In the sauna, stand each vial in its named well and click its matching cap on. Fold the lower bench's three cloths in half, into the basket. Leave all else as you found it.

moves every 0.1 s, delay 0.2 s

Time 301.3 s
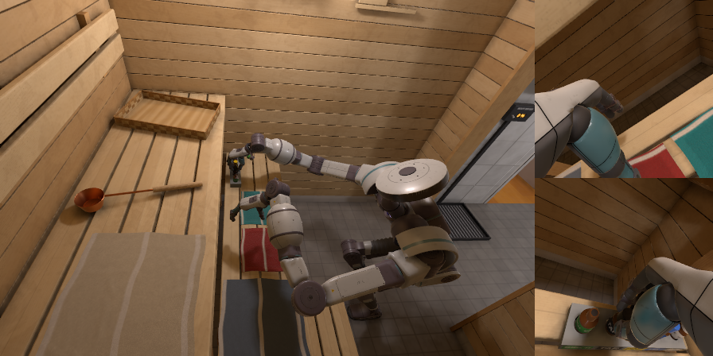C544 R482786557500600500403500526015t521541653i530576654m506578654e612778569 L505767450499600500600501504119t522514652i530370654m506370654e563741343

hold
hold
R500501500
R500502500
R500503500
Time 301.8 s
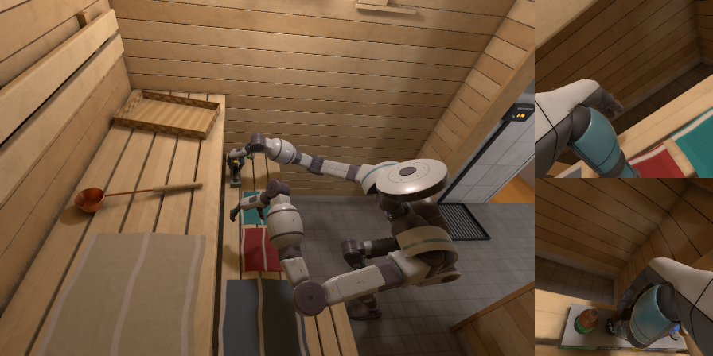C544 R482786557500600500403500526015t522541653i530576654m505577654e612778569 L505767450499600500600501504119t522514652i530370654m506370654e563741343

R500503500
hold
R500502500
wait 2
Rt500507498i500495498m500498499
Rt499500500i500499500m500499500
R500501500t500499500i500501500m500501500
hold
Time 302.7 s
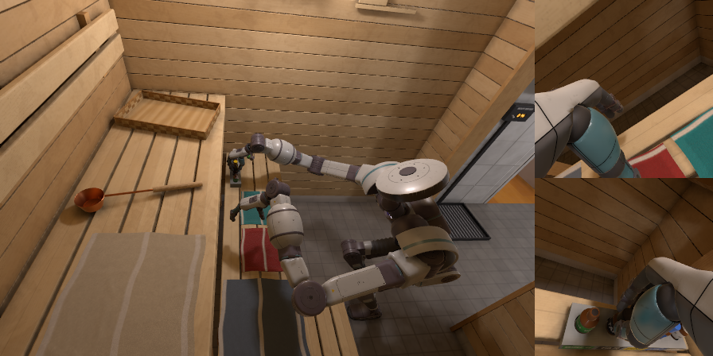C544 R482787557499600500403500526016t521541653i530576654m505577654e612778569 L505767450499600500600501504119t522514652i530370654m506370654e563741343

Rt501500500i500501500m500502500
Rt500499500i500502500m500502500
Rt500495500i500506500m500506500
Rt500490500i500510500m500509500
Rt500488500i500510500m500510500
Rt500492500m500506500
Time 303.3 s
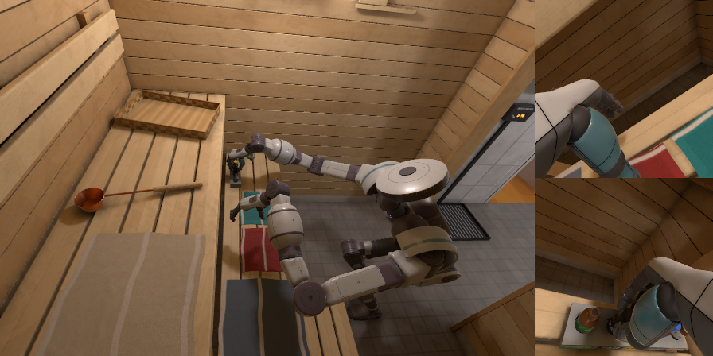C544 R482787557500600500403500526025t521536653i530581654m505582654e612778569 L505767450499600500600501504119t522514652i530370654m506370654e563741343

hold
hold
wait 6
R500494500
R500486500
R501477501
